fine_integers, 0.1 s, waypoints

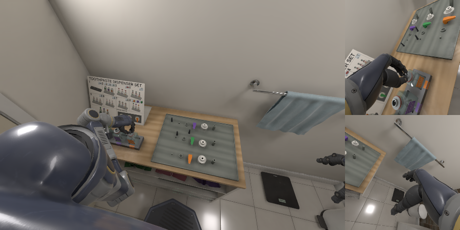R 411 -360 335, 0 0 -100, 100 9 0, 96, tips 15 -12 123, 21 106 124, 4 106 125, -13 107 122, -28 104 102. L 351 431 148, 5 1 -100, -90 43 -4, 5, tips 15 -36 125, 24 -57 126, 7 -56 125, -10 -42 57, -22 -41 52. Base. Head 26 50. Camera 102 34 770, 57 28 -77, 44 -90 0
41146,-36023,33486,-21214,-23169,7,9600,1497,-1198,12308,2110,10566,12423,396,10619,12530,-1253,10669,12162,-2814,10436,10222,35129,43054,14788,-16501,26223,-297,536,1514,-3610,12493,2408,-5722,12575,672,-5570,12522,-1008,-4214,5743,-2173,-4122,5238,0,0,0,4553,8741

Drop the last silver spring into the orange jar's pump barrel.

41146,-36043,33480,-21220,-23140,84,9600,1493,-1193,12310,2113,10562,12425,394,10616,12531,-1256,10666,12164,-2816,10434,10224,35115,43088,14892,-16381,26286,-301,1530,1513,-3021,12490,2406,-6375,12567,670,-6249,12509,-1015,-4223,5834,-2076,-4140,5317,-1,-27,1,4592,8740
